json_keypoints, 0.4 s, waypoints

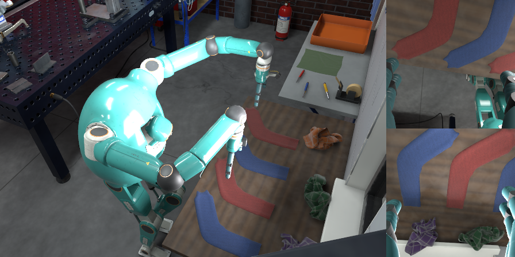R 488 -70 1078, 0 0 -100, 0 100 0, 126, tips 0 -75 146, 12 74 147, -12 74 147. L 507 364 1078, 0 -1 -100, 0 -100 1, 126, tips 0 75 145, 12 -74 147, -12 -74 147. Base. Camera 655 -896 2078, -26 66 -70, 94 33 -4
{"right": {"points": [487.9, -70.2, 1198.2, 487.8, -143.4, 1078.3, 487.7, 2.7, 1078.1], "thumb": [0.0, -74.9, 145.6], "index": [11.5, 73.6, 146.7], "middle": [-11.5, 73.6, 146.7]}, "left": {"points": [507.5, 364.5, 1197.7, 507.0, 290.8, 1078.1, 506.8, 436.9, 1077.3], "thumb": [0.0, 75.1, 145.4], "index": [11.5, -74.0, 146.6], "middle": [-11.5, -74.0, 146.6]}, "base": [0.0, 0.0, 0.000]}

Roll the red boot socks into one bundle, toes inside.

{"right": {"points": [487.6, -71.7, 1200.4, 487.6, -144.7, 1080.4, 487.7, 1.4, 1080.4]}, "left": {"points": [506.7, 362.8, 1200.2, 506.7, 289.8, 1080.1, 506.6, 435.9, 1080.2]}, "base": [82.9, 36.5, -0.095]}
